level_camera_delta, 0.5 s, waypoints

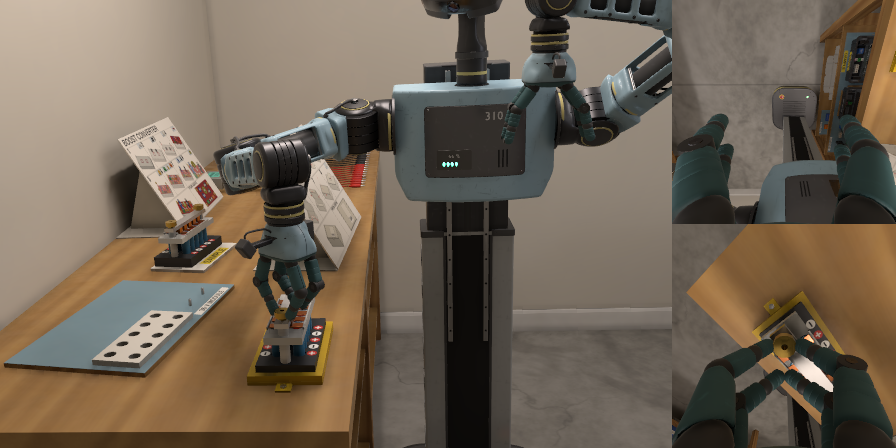R -91 415 1010, 0 100 0, -74 0 67, 19, tips 18 -17 131, 19 18 131, -19 8 128, -19 -7 127. L 346 203 1197, 0 100 0, -100 0 9, 112, tips 19 66 131, 19 -66 131, -19 -66 131, -19 66 131. Base. Camera 1390, -1 28 96, 100 5 0

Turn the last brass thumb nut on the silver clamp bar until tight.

R503500477500659499486t500502499i500497499m500506502r500495502 L500500500 B500500500
